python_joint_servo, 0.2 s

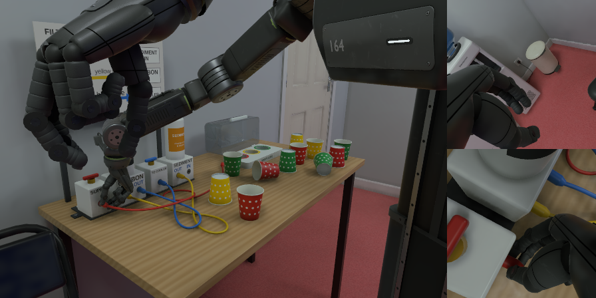R joints 31 49 -47 58 56 -63 161, 510 -473 46, 61 15 -78, -70 -37 -61, 7, tips 14 31 104, 22 51 106, 7 51 106, -8 36 47, -18 35 43. L joints 121 34 -126 131 61 -73 117, 452 118 355, 0 0 -100, -97 -26 0, 23, tips 13 -21 104, 20 -57 105, 6 -57 105, -8 -34 55, -18 -33 50. Torso joints 837. Base. Camera 430 363 418, -27 -92 -27, -96 28 1
right.servo_j([0.548, 0.851, -0.817, 1.013, 0.982, -1.106, 2.810])
right.gripper.move(0.007)
right.move_thumb(0.014, 0.031, 0.104)
right.move_index(0.022, 0.051, 0.106)
right.move_middle(0.007, 0.051, 0.106)
right.move_ring(-0.008, 0.036, 0.047)
right.move_little(-0.018, 0.035, 0.043)
left.servo_j([2.113, 0.591, -2.203, 2.293, 1.067, -1.282, 2.047])
left.gripper.move(0.023)
left.move_thumb(0.013, -0.021, 0.104)
left.move_index(0.020, -0.057, 0.105)
left.move_middle(0.006, -0.057, 0.105)
left.move_ring(-0.008, -0.034, 0.055)
left.move_little(-0.018, -0.033, 0.050)
torso.move(0.837)
base.move(0.000, 0.000, 0.000)

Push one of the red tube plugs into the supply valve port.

right.servo_j([0.546, 0.854, -0.817, 1.019, 0.983, -1.107, 2.812])
right.gripper.move(0.000)
right.move_thumb(0.015, 0.049, 0.096)
right.move_index(0.019, 0.042, 0.102)
right.move_middle(0.005, 0.042, 0.101)
right.move_ring(-0.008, 0.036, 0.050)
right.move_little(-0.018, 0.035, 0.044)
left.servo_j([2.114, 0.593, -2.204, 2.295, 1.067, -1.282, 2.048])
left.gripper.move(0.024)
left.move_index(0.020, -0.058, 0.105)
left.move_middle(0.005, -0.057, 0.105)
